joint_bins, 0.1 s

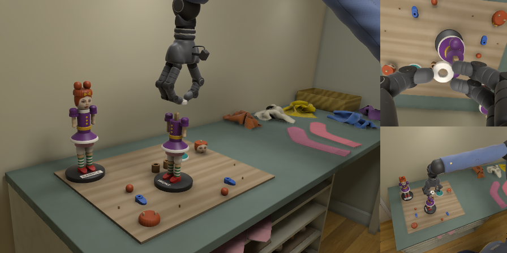R joints 135 13 -119 96 -68 41 97, 744 30 264, 0 1 -100, 29 96 1, 25, tips 0 -26 159, 15 21 160, -15 21 160. Torso joints 512. Camera 290 885 488, 42 -86 -30, -89 -46 6

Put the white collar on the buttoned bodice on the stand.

127 127 127 126 129 127 125 18 128 128 128 128 128 128 128 128 128 128
